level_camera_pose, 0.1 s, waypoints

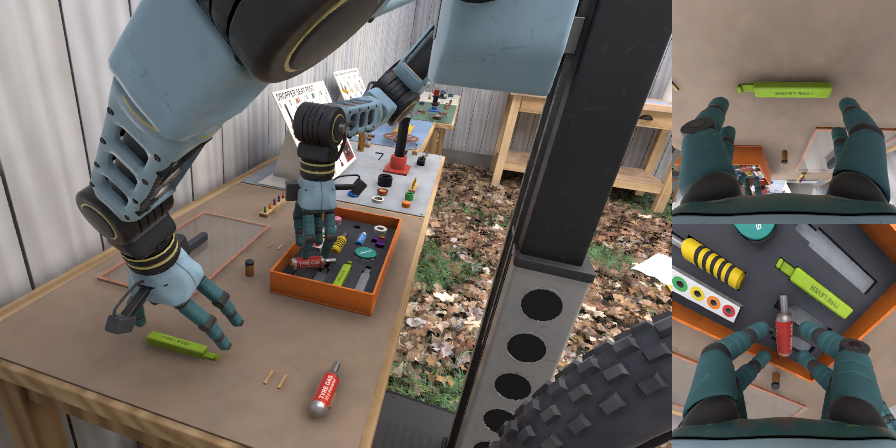R -14 357 672, 0 100 0, 29 0 -96, 30, tips 19 -23 131, 19 23 131, -19 23 131, -19 -23 131. L -178 378 465, 10 93 35, -96 0 27, 112, tips 19 66 131, 19 -66 131, -19 -66 131, -19 66 131. Base. Camera 422, 3 42 91, 100 -8 0
R496589418500600500529500404030t500500500i500500500m500500500r500500500 L456595366510593535404500527112t500500500i500500500m500500500r500500500 B500500500

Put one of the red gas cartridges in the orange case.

R497591418500600500529500404031m500501500 Li500501500m500501500
